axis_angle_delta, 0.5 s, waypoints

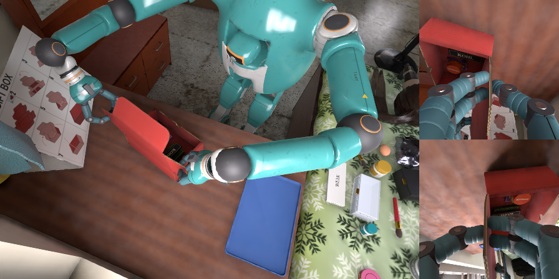R 603 -185 154, -8 55 -83, -100 -1 9, 0, tips 0 -11 130, 12 6 131, -12 6 131. L 591 113 169, 5 -55 -83, 97 22 -9, 0, tips 0 10 146, 12 -7 147, -12 -7 147. Base. Camera 782 309 796, -43 -27 -86, -62 78 6

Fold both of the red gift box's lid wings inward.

right position: -0.9 0.2 0.0; rotation: -0.11 -0.04 -0.99 11.7; gripper: 0.0; thumb: 0.0 1.9 -1.3; index: 0.0 -1.6 -1.0; middle: 0.0 -1.3 -1.0
left position: -0.8 -0.3 0.1; rotation: 0.11 -0.04 0.99 10.7; gripper: 0.0; thumb: 0.0 -3.1 -2.1; index: 0.0 2.5 -1.5; middle: 0.0 2.4 -1.5
base: 0.0 0.0 0.0
